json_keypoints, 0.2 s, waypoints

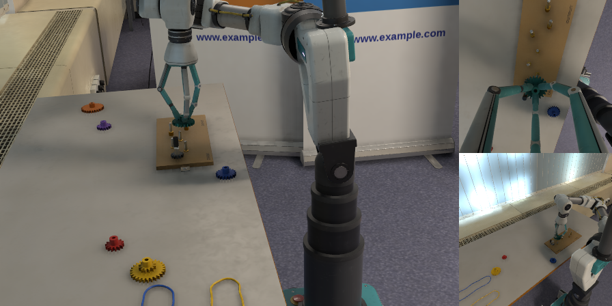R 381 -127 118, 5 1 -100, -96 29 -4, 13, tips 0 -13 199, 11 6 199, -11 6 199. Base. Camera 311 1409 720, -3 -91 -42, -100 5 -5
{"arm": {"points": [375.4, -128.1, 238.3, 396.7, -131.6, 119.1, 365.3, -122.1, 117.7], "thumb": [0.0, -12.5, 198.9], "index": [11.5, 6.5, 199.0], "middle": [-11.0, 6.4, 198.7]}, "base": [0.0, 0.0, 0.000]}

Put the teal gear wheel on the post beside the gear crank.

{"arm": {"points": [381.0, -127.5, 232.3, 390.1, -129.7, 112.2, 371.1, -123.6, 112.3], "thumb": [0.0, -5.5, 196.8], "index": [2.6, 1.4, 196.0], "middle": [-2.3, 0.5, 195.1]}}
